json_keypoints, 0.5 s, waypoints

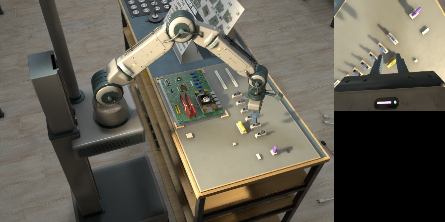R 636 -208 109, 11 -9 -99, -64 -77 1, 32. Base. Camera -25 -1017 1257, 20 63 -75, 95 -32 -1
{"arm": {"points": [623.7, -197.0, 227.5, 652.8, -188.2, 108.5, 619.8, -228.3, 108.8]}, "base": [0.0, 0.0, 0.000]}

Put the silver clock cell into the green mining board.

{"arm": {"points": [693.9, -319.2, 209.3, 726.0, -305.7, 91.6, 703.7, -352.6, 91.6]}}
